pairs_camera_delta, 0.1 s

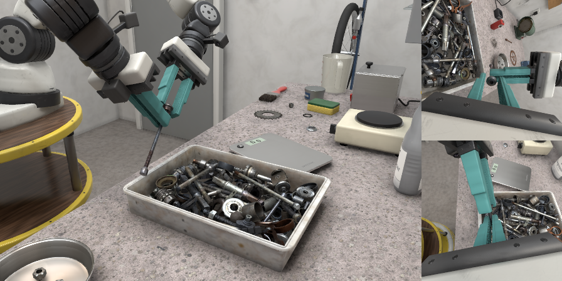R -97 -42 684, 43 57 70, 87 -6 -49, 6. L -85 -70 710, -24 82 -52, -64 -54 -55, 29. Camera 403, 0 -92 -40

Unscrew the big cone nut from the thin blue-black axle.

R: position x=+0 y=+0 z=+0 grip=-6 | L: position x=+0 y=+0 z=+0 rotation rx=-6.9 ry=+22.7 rz=-14.7
